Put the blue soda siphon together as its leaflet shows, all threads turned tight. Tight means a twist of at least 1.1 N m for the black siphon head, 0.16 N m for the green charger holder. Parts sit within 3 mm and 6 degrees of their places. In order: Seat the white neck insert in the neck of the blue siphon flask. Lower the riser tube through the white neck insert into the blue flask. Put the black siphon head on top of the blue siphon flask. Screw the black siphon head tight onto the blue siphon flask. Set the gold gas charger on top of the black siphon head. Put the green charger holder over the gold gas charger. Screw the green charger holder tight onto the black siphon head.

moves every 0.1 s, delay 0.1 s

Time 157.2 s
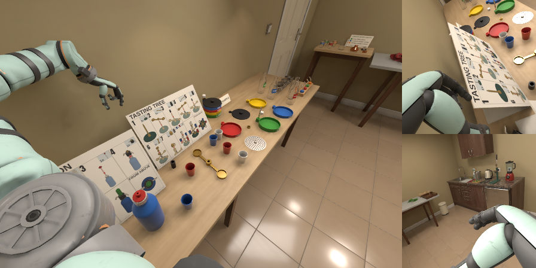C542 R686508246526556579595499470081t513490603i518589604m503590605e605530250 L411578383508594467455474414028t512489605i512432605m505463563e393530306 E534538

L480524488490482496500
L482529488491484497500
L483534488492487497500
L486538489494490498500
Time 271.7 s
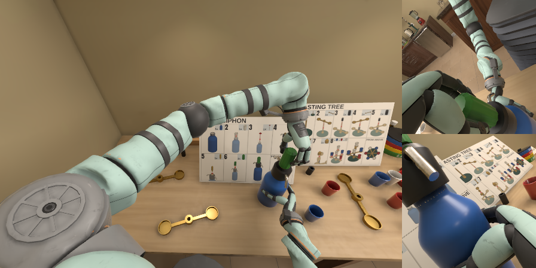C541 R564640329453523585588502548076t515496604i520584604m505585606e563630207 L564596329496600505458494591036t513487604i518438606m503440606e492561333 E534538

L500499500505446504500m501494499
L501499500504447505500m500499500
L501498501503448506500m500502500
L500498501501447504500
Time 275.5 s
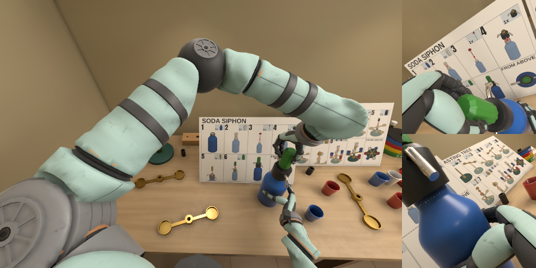C541 R564640329453523585588502548076t514496604i519585604m505585606e563630208 L563596329509598483536481409026t513482604i518441605m503445605e499525324 E534538

L501499501500547500500t501482496i500513497m500507498
L502499501499550500500t501480495i499514496m501508498
L502499500499551500500t501478494i499515496
L501499499500551500500t500482496i499513497m501507498
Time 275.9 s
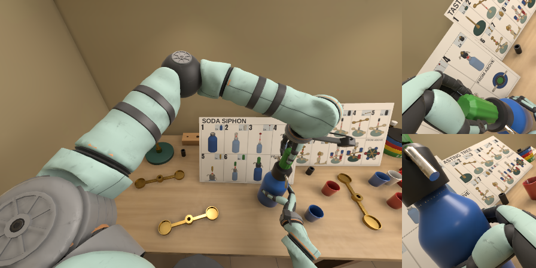C541 R564640329453523585588502548076t514496604i519585604m505585606e563630207 L564596330494598481466480408026t513482604i518442605m503445605e488532333 E534538

L501499498500551500500t500482495
L502499498499551500500t500479494i500515495m500508496
L501499498499551500500t501477493i500517495m500509496
L501499497499551500500t501474492i499518494m500510496
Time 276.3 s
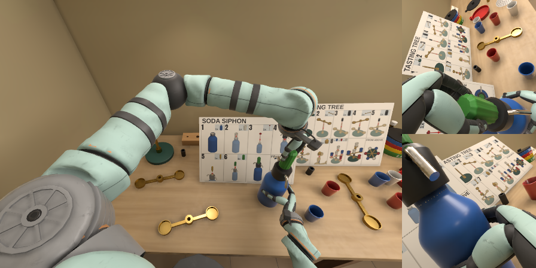C541 R564640329453523585588502548076t515496604i519585604m505585606e563630207 L564596330483598491411481459026t513482604i518442605m503445605e479543339 E534538

L501499497500551500500i499518494
L500499497500551501500m501510496
L499499497500552501500t501481495i500513496m501507497
L499499497500552500500t501482495
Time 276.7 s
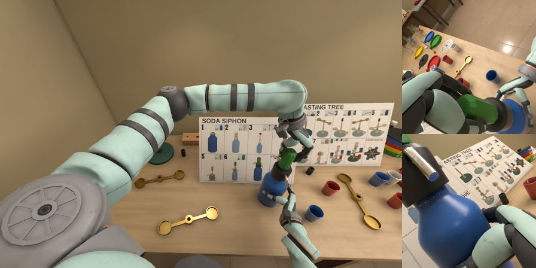C541 R564640329453523585588502548076t514496604i519584604m505585606e563630207 L565596330481598506408480533026t513482604i518442605m503445605e479553339 E534538

L499500497501551500500
L499499497501551501500
L498499497501552501500
L498499497501551500500
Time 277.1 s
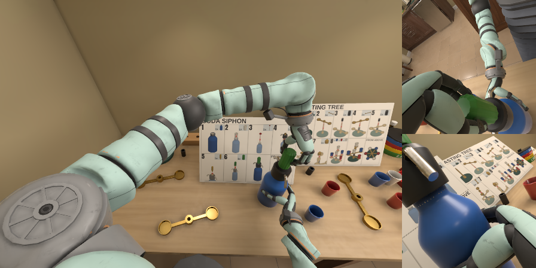C541 R564640329453523585588502548076t514496604i519584604m505584606e563630207 L565596329491598517459481589026t513482604i518442605m503445605e489557335 E534538

L497499498501551500500
L497499499501550501500t501480495
L497499499502543501500t501482495i499512497m501507498
L497499500502533500500t501479494i499514496m501508497
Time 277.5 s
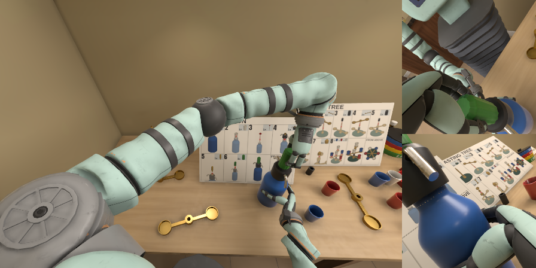C541 R564640329453523585588502548076t514496604i519585604m505585606e563630207 L564596328506598518532481593026t512482604i518442605m503445605e501555327 E534538

L498499500501519500500t501481495i499513497m501507498
Li499512497
hold
hold
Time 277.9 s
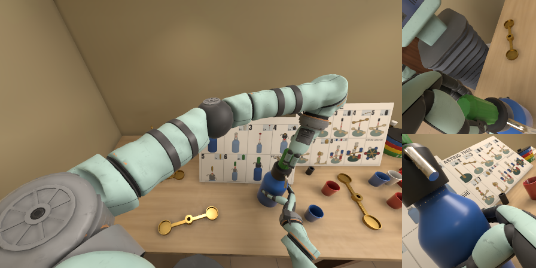C541 R564640329453523585588502548076t514496604i519584604m505585606e563630207 L564596328510598517553480582026t512482604i517442605m504445605e505554324 E534538

Lt501490499i500506499m500504499
Rt499550492m499475497 Lt501500500i501500500m500501500
L499499500501499500500t500501500i500499500m500499500
L499499501500496500500t500501500i500498500m500498500
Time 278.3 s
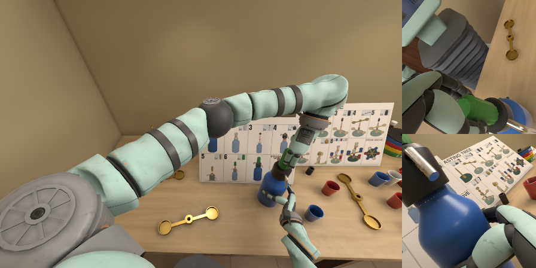C541 R564640329453523585588502548076t514496604i519585604m505585606e563630208 L564596328510598517553480582028t512484605i518441606m504445605e505554324 E534538

L499499501500487500500t500501500i500498500m500497500
L500499500500476500500t500502500i500497500m500497500
L501499500500462499500t500507500i500492500m500488500
L501499501500450499500t500506500m500488500
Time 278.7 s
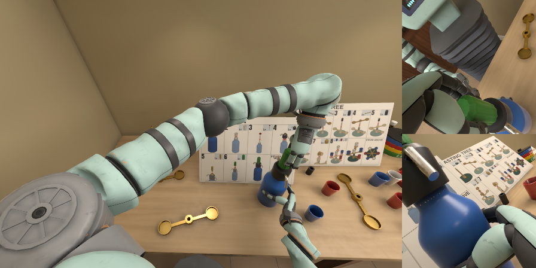C541 R564640329453523585588502548076t515496604i519584604m505585606e563630208 L564596328506598519535480591032t512485605i518439606m504442605e503555326 E534538

L500499501500444500500t501503500m500492500
L501498501500443500500
L501498502499443499500
L500499502499443499500m500501500
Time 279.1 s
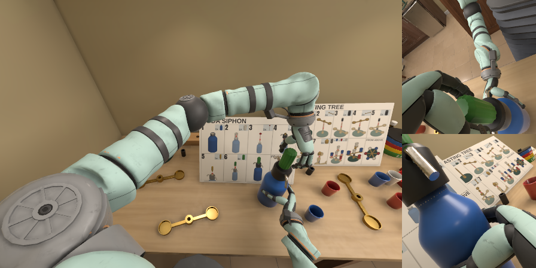C541 R564640329453523585588502548076t515496604i519585604m505585605e563630207 L565596329488598517448479583046t513490605i518432606m503431606e491557334 E534538

L499499502500443499500
L499498501500444499500
L499498501499444499500
L499499501499443499500
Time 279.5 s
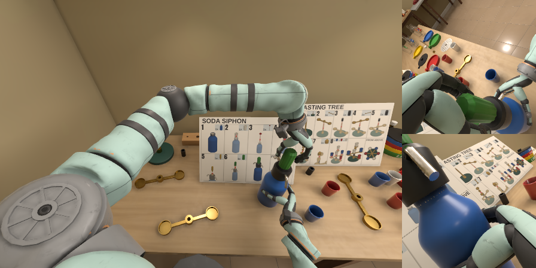C541 R564640329453523585588502548076t515496604i519585604m505585605e563630207 L564596330480598505405480524045t513490605i518432606m503432606e479553339 E534538

L498499501499443499500
L498499501500443500500
L498499500500443500500
L498498499500443500500
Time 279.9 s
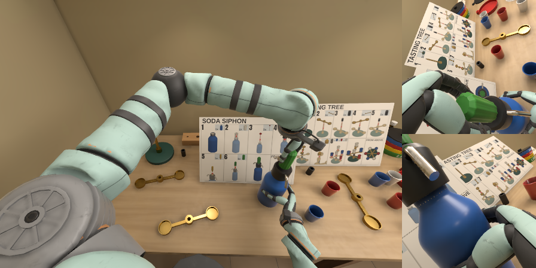C541 R564640329453523585588502548076t515496604i519585604m505585605e564630207 L564597330486598486427480435045t513490605i518432606m503432606e479541339 E534538

L498498498500443500500
L498498498500443500500
L498498498500443500500
L498499497500445500500
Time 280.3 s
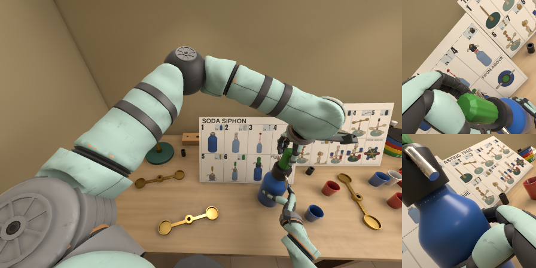C541 R564640329453523585588502548076t514496604i519585604m505585605e563630207 L563597330503598480503480402045t513490605i518432606m503432606e490530331 E534538

L498499497500454501500
L499498498499465501500e524482472
L499498499500480500500
hold
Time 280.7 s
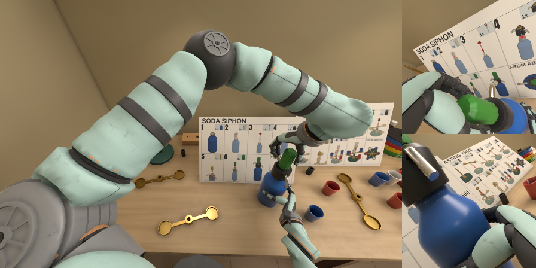C541 R564640329453523585588502548076t515496604i519584604m505585605e563630207 L563597329513598485557480421045t513490605i518432606m503432606e502522319 E534538

Le503499497
hold
hold
Lt500497500i500503500m500503500
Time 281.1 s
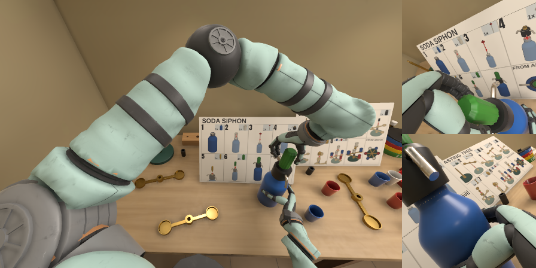C541 R564640329453523585588502548076t514496604i519585604m505585605e563630207 L563596329514598486562480424045t513490605i518432606m503432606e503520317 E534538

Lt500495500i500505500m500506500
hold
Lt500495500i500506500m500506500
Lt500495500i500506500m500506500
Li500506500m500506500
